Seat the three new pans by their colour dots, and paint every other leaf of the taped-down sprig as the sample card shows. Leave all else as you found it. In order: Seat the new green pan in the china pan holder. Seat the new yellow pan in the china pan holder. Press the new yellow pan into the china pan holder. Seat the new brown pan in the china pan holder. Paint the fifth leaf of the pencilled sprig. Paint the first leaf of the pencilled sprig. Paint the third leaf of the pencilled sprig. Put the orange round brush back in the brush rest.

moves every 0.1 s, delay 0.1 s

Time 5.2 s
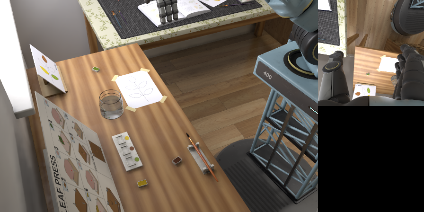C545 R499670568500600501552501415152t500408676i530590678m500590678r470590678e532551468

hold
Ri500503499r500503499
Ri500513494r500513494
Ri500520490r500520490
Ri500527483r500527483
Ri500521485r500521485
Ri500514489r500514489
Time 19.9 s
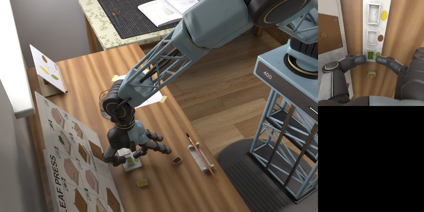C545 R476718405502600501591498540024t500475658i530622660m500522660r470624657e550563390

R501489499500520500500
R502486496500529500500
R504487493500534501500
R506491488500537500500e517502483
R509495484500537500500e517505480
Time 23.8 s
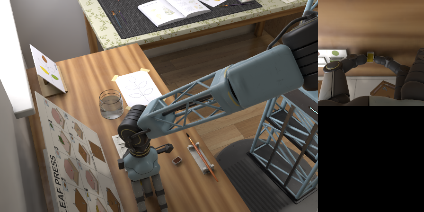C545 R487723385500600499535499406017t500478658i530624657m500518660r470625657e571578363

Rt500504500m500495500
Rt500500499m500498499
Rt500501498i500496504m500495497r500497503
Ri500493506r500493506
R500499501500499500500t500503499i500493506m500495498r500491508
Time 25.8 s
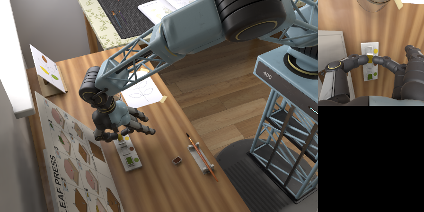C545 R467716428514598517592481534009t500481658i530600674m500513659r470606671e542573390

R499504501
hold
hold
hold
hold
hold
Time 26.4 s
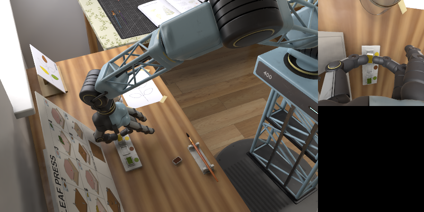C545 R466718429513597518591481536009t500481658i530600674m500513659r470606671e541575389

R500500501498500505500
R501500503496499510500
R502499505496499512500
R501499504496499510500
hold
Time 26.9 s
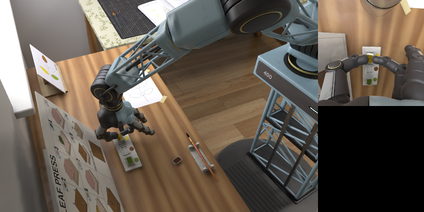C545 R466718430500599513592495538009t500481658i530600674m500513659r470606671e543569391

R500500501499500502500
hold
R500500500
hold
hold
hold
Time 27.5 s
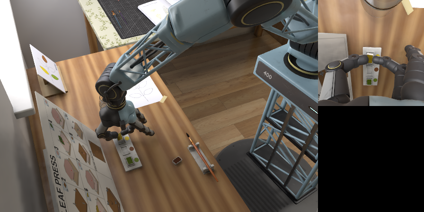C545 R466718430497599512592498538009t500481658i530600674m500513659r470606671e544566394

R501500501500498500500
R502500501500496500500
R502501500
R500502500
R500503500
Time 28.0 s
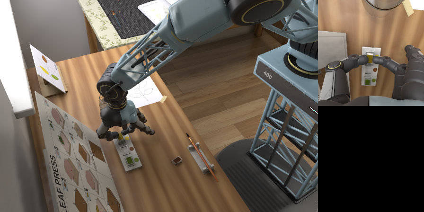C545 R467718430496599512591498541009t500481658i530600674m500513659r470606671e544566394

R500503500
R499502497
R498501495499499500500
R499501497497499499500
R499501500495500498500t500503499m500497499
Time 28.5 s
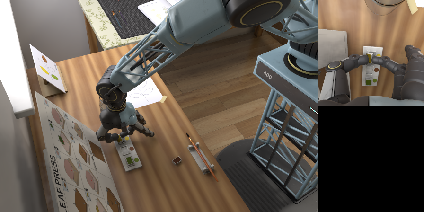C545 R466719429497599511591499542004t500483657i530600674m500511658r470606671e543566394

R499501502494500497500m500498500
R499501501494500497500m500498500
R500501501495500498500
R499502501496500499500t500501500m500498500
R500502500498500499500t500502500m500498500
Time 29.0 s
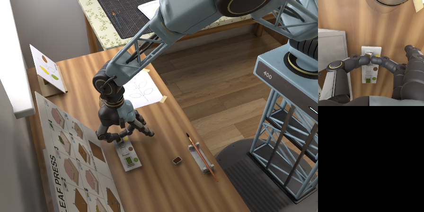C545 R466720429501600502591498542000t500485656i530600674m500509658r470606671e539565402

hold
R500500500m500497499
Rt500502500
hold
hold
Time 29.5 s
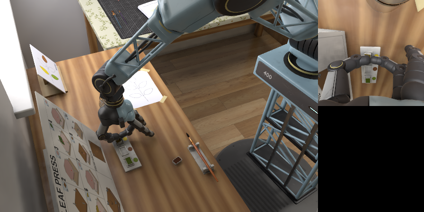C545 R466720429502600501591498542000t500487657i530600674m500508658r470606671e538565403

Rt500501500i500502499m500499500r500505496
Rt500495501i500512493m500505501
Rt500489502i500519488m500512501r500513491
Rt500489501i500521485m500514501r500514490
Rm500510501
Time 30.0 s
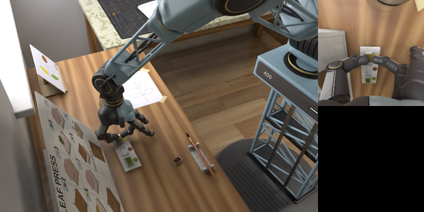C545 R466720429502600501591498542011t500481658i530615665m500515659r470610669e538565403

Rt500494500r500505496
Rt500495501r500505496
Rt500497500r500506495
Rt500499501r500506495
hold
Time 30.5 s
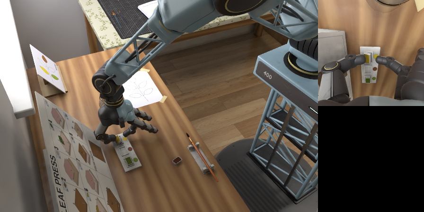C545 R466720429502600501591498542025t500474658i530624657m500522660r470622659e538565403

Rt500501500
R500499500t500501500
R500497500
R500494500
R500495500
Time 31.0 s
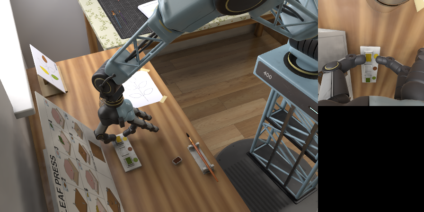C545 R466719429502600501591498542024t500475658i530624657m500522660r470625657e538564403

R500497500
hold
hold
hold
hold
R504489499500512500500t500497500m500504500
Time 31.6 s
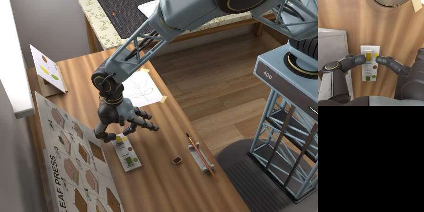C545 R466718429502600501591498542024t500475658i530624657m500522660r470625657e539564403

R511479495500526500500t500494500m500506500
R527482487500536500500t500495500
R542493481501541500500e533488474
R549499477501543500500
R551500476501543500500
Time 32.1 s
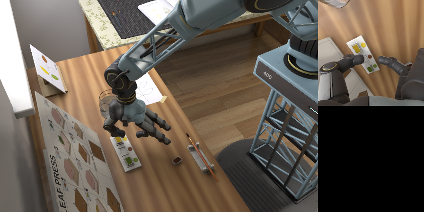C545 R479712424501600500599499488034t500470658i530624657m500528660r470625657e549559396

R551500477500544499500
R551501477500544499500
R551500477500543499500
R550501477501541499500
R540505481501534500500
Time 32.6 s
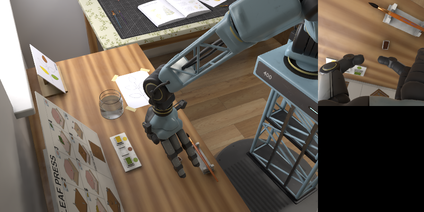C545 R506712411501600498560498420035t500470658i530624657m500528660r470625657e570555381

R528509487500524500500
R514507494500512499500
R505503498500504499500
hold
hold
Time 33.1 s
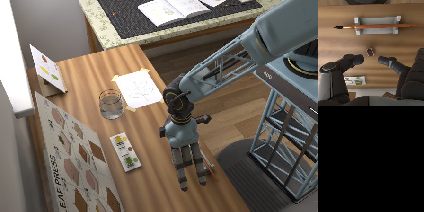C545 R516715407500600499533499406035t500470658i530624657m500528660r470625657e581556374

hold
R499512500
R499523500500499500500
R499526501
R500520500
R501511501
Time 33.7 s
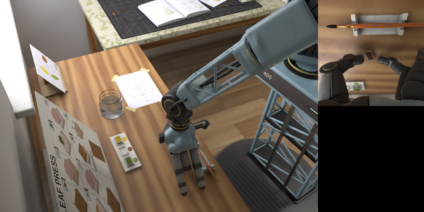C545 R516722406501600499534499406035t500470658i530624657m500528660r470625657e576561373

R500503500
hold
hold
Rt500499501
hold
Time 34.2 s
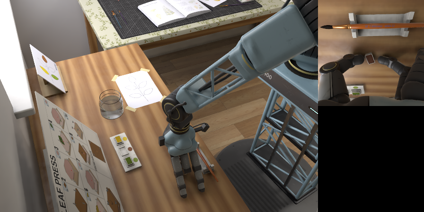C545 R516725407500600499534499406035t500470657i530624657m500528660r470625657e574562372

hold
hold
R500497500t500501501m500499501
R500495500t500501500m500499500
R500495500t500503499i500496503m500496498r500497502
Rt500503499i500493506m500495498r500493506
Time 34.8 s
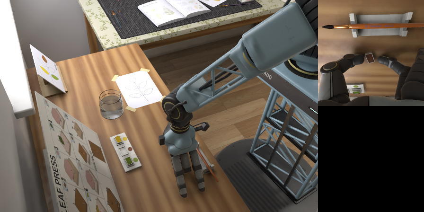C545 R516724407500600499534499406034t500470658i530624657m500527660r470624657e575562372

Rt500499500i500501499m500500501r500501499
Rt500501500i500502499m500499500r500501499
Ri500505496m500500501r500504496
Rt500504500m500496500r500502498
Rt500505501i500501499m500496501
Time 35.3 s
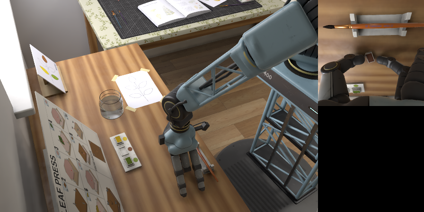C545 R516723407500600499534499406029t500472657i530624657m500524659r470623658e575561373

Rt500505500m500496500
Rm500495500
Rt500503500m500495500
Rt500503500m500495500
Rt500504500m500495500
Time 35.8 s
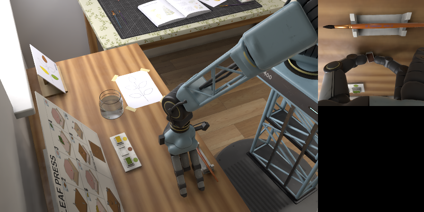C545 R516723407500600499534499406017t500478658i530622659m500517660r470624657e575561373

Rt500504500m500495500
Rt500500499m500499500
Rt500501498i500501499m500497498r500497503
Rt500502498i500496503m500495497r500493506
Rt500504498i500493505m500495497r500493506
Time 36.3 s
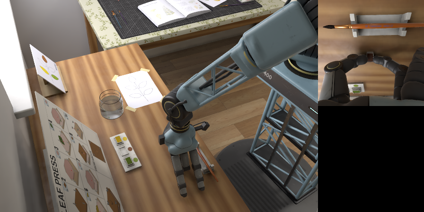C545 R516723407500600499534499406012t500479658i530622660m500515660r470623658e575561373

Rt500503499i500493505m500495498r500492506
R500499500500498500500i500497502r500492506
R500491500499492499500r500492506
R499480501499484498500i500502499r500492505
R494470502498474497500r500492505
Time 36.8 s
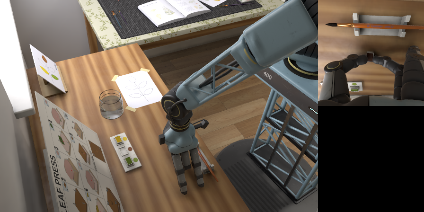C545 R516721406501600498542498409012t500479658i530608670m500514660r470611668e575560374

R487465502498465495500
R474472506499460494500i500501499r500494503
R464483509500458494500
R454494511501458494500
R447501512501458495500i500497502r500498501
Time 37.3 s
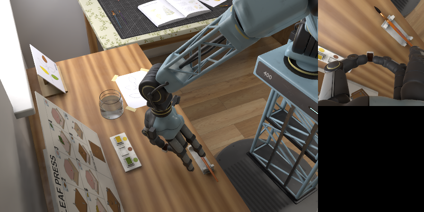C545 R504708409511599501589491455012t500479658i530611668m500514660r470601673e572553382

R444505513502459495500
R445506513502459495500
R448507512503459496500
R454511510503462498500
R470519506502476499500e483526494
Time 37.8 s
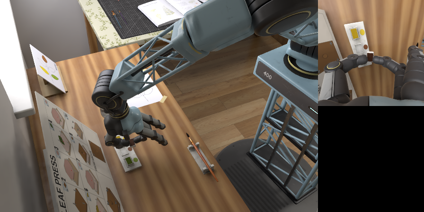C545 R474711417514598517592481534012t500479658i530608670m500514660r470600674e550568386

R486524503e489525489
R496517501e496515491
hold
R501500500
R501500499500500501500
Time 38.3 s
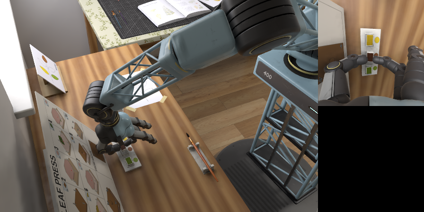C545 R470717417513597519589481540012t500479658i530608670m500514660r470600674e547575383

hold
hold
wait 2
R501500499
R502501498500499500500
hold
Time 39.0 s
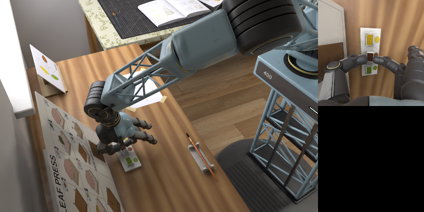C545 R470718417512597519589481541012t500479658i530608670m500514660r470600674e547575382

R501502499
R500503500
R500504500
R499502498
R499501496498500501500
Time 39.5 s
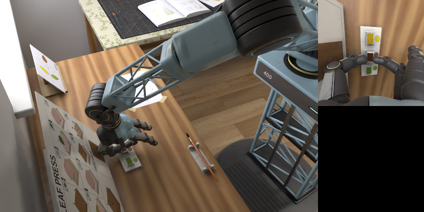C545 R471719417512597519589481541012t500479658i530608670m500514660r470600674e547576382

R499500497495500503500
R500501501492499505500
R501501502490499506500
R502502502490500505500
R501502502492500504500
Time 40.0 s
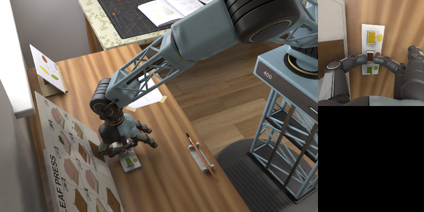C545 R470720416506599509590491544012t500479658i530608670m500514660r470600674e546570388

R500502502495500503500
R500501501497500502500
hold
hold
hold
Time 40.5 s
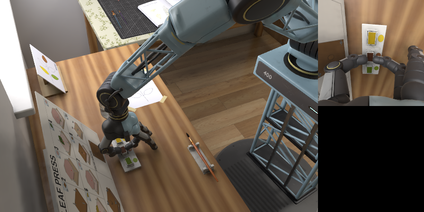C545 R471720416501600501590499544012t500479658i530608670m500514660r470600674e544565395

hold
Rt500502499m500498499
Rt500499500m500499500
Rm500501500
hold
Rt500498500i500502499m500503500r500503498
Rt500496500i500509494m500507500r500513493
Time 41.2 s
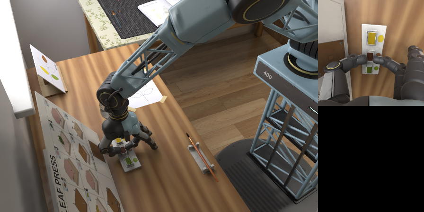C545 R471721416501600501590499544013t500479658i530608670m500515660r470600674e544565395

Rt500496500i500510493m500507500r500518489
Rt500498500i500510492r500517488
Ri500509492r500511491
Ri500507494r500507494
Rr500504496
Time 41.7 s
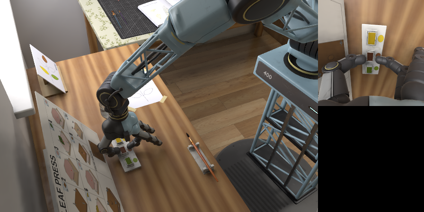C545 R471721416501600501590499544023t500475658i530620661m500522660r470620661e544565395

R501499500i500502498r500503498
R501497500
R500494500i500501499
R500494501i500504496
Ri500504496
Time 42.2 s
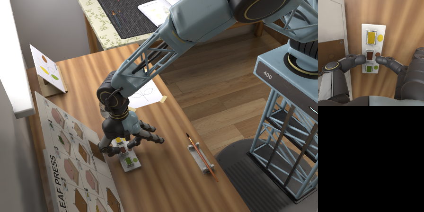C545 R471719416501600501590499544024t500475658i530622660m500522660r470625657e544564395

R500500500
hold
Ri500503497
Ri500503497
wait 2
R500486500i500503497
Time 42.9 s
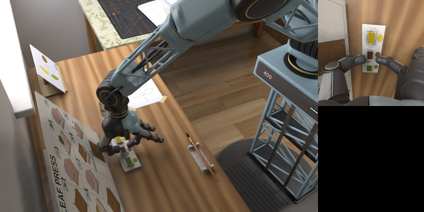C545 R471719416501600501590499544024t500475658i530621660m500522660r470625657e545564396

R500471500
R500457500
R500454500i500503497
R499459500
R500470500i500503497
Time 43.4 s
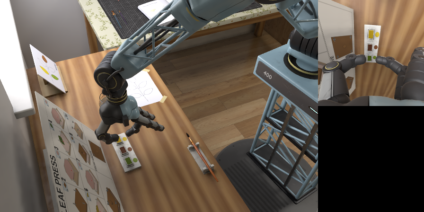C545 R471701416501600500590499544024t500475658i530619662m500522660r470625657e552555397

R500484500i500503497
Ri500506494
hold
hold
Rt500498503i500505496m500503503r500498501
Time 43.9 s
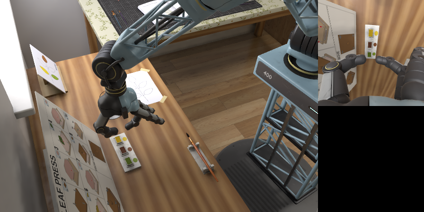C545 R471695416501600501590499544024t500475658i530619662m500522660r470625657e556551398

Rt500484514i500499501m500517513r500491507
Rt500462521i500485510m500542520r500479514
Rt500446516i500474516m500555515r500472517
Rt500448505i500476513m500548504r500476514
Rt500470498i500485507
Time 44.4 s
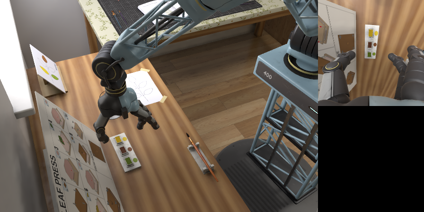C545 R471695416501600501590499544116t500432680i530601674m500571681r470600673e556551397

Rt500484496i500493503m500512498
Rm500505499
Rr500499500
R501498500500504500500t500501499i500496500m500496500r500496500
R504496499500512500500t500506500i500493500m500492500r500493500
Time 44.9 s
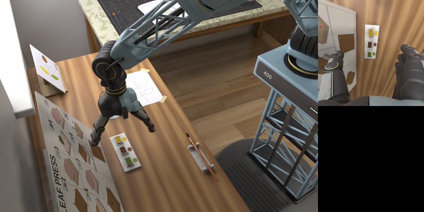C545 R471695416501600501590499544152t500408676i530591678m500591678r470590678e556551397

R508495499500519500500t500509500i500491500m500490500r500491500e508498495
R512497499500523500500t500510499i500490499m500490499r500490499
R516500499500526500500t500509499i500490499m500490499r500490499
R519503498500527500500t500508500i500490500m500490500r500490500
R521504497501528500500t500507500i500490500m500490500r500490500
